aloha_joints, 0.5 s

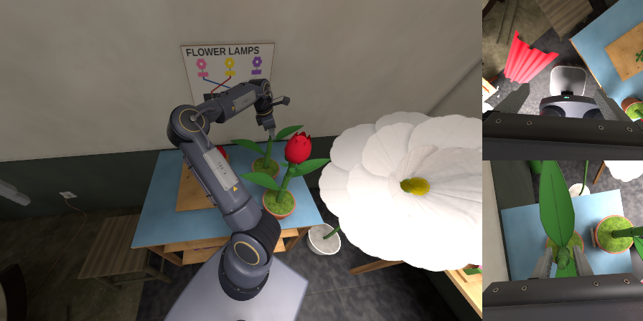R joints -3 50 -109 84 35 74 51, 232 -625 335, -29 -22 -93, -60 80 0, 34. L joints -34 22 -3 59 -17 108 27, 432 108 537, 0 0 -100, 0 -100 0, 110. Torso joints 533. Base. Head -55 48. Camera 18 -66 805, 38 -54 -75, -82 -57 0
[-0.591, 0.385, -0.058, 1.034, -0.293, 1.893, 0.465, 1.00, -0.053, 0.876, -1.903, 1.467, 0.611, 1.294, 0.889, 0.31, 0.533, 0.000, 0.000, 0.000, -0.962, 0.843]

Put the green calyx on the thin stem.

[-0.590, 0.385, -0.058, 1.039, -0.293, 1.888, 0.466, 1.00, -0.098, 0.846, -1.935, 1.298, 0.586, 1.456, 0.928, 0.34, 0.534, 0.000, 0.000, 0.000, -0.961, 0.842]
